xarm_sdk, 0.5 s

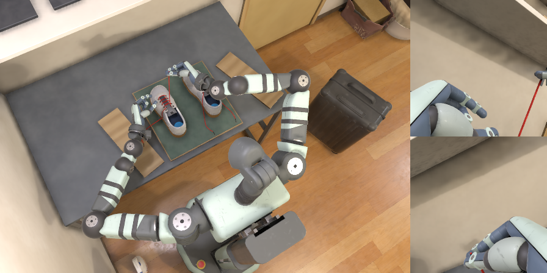R 570 -4 1133, 42 87 -26, 90 -44 0, 0, tips 12 37 105, 14 43 106, 5 37 54, -8 36 48. L 547 84 1037, 27 -96 -12, -93 -22 -30, 8, tips 12 -24 105, 13 -54 105, 6 -36 62, -8 -34 56. Base. Camera -30 280 2260, 27 -23 -94, -51 -86 6
right.set_servo_cartesian([569.9, -3.9, 1133.4, -179.3, -75.0, 63.5])
right.set_gripper_position(0)
right.move_thumb(11.5, 36.6, 105.4)
right.move_index(14.2, 43.4, 105.6)
right.move_middle(5.4, 37.3, 54.1)
right.move_ring(-8.3, 35.7, 47.9)
left.set_servo_cartesian([547.0, 83.8, 1037.4, -112.4, -71.3, -143.1])
left.set_gripper_position(87)
left.move_thumb(12.4, -24.4, 104.8)
left.move_index(13.0, -54.2, 105.4)
left.move_middle(5.6, -36.3, 62.4)
left.move_ring(-8.3, -33.9, 55.9)
base.move(0.0, 0.0, 0.0)

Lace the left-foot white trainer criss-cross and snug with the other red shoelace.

right.set_servo_cartesian([570.0, -4.0, 1133.4, -179.2, -75.0, 63.3])
right.move_thumb(13.1, 46.9, 101.5)
right.move_index(15.4, 33.8, 102.3)
right.move_middle(5.4, 37.1, 53.7)
right.move_ring(-8.2, 35.7, 47.8)
left.set_servo_cartesian([550.7, 51.0, 1065.1, -40.4, -84.2, -203.0])
left.set_gripper_position(83)
left.move_thumb(12.2, -24.5, 104.8)
left.move_index(12.5, -54.2, 105.7)
left.move_middle(4.7, -36.3, 62.2)
left.move_ring(-8.3, -33.5, 55.1)
